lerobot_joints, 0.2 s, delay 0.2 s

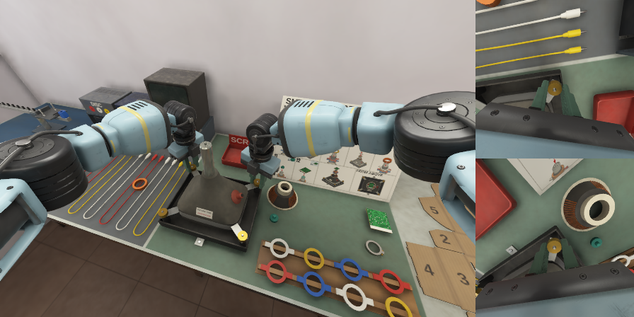R joints 123 9 -121 68 -71 65 92, 583 -68 66, -2 1 -100, -63 -78 1, 25. L joints 110 14 -98 48 -88 79 -95, 656 162 68, 0 0 -100, 77 -63 0, 25. Torso joints 404. Base. Head 0 44. Camera 196 0 553, 72 0 -70, -1 -100 0
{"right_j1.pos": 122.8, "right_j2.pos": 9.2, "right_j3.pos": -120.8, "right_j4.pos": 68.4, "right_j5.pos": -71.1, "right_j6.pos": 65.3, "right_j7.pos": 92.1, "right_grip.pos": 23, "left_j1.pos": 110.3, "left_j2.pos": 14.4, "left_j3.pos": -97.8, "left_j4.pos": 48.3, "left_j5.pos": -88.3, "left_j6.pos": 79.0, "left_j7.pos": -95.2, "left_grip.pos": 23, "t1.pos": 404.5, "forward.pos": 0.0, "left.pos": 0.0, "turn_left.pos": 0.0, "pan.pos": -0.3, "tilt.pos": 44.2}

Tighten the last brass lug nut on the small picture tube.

{"right_j1.pos": 123.3, "right_j2.pos": 8.8, "right_j3.pos": -121.9, "right_j4.pos": 68.3, "right_j5.pos": -70.5, "right_j6.pos": 64.7, "right_j7.pos": 105.7, "right_grip.pos": 14, "left_j1.pos": 110.3, "left_j2.pos": 14.5, "left_j3.pos": -97.6, "left_j4.pos": 48.4, "left_j5.pos": -88.6, "left_j6.pos": 79.1, "left_j7.pos": -108.9, "left_grip.pos": 15, "t1.pos": 404.4, "forward.pos": 0.0, "left.pos": -0.1, "turn_left.pos": 0.0, "pan.pos": -0.4, "tilt.pos": 44.2}
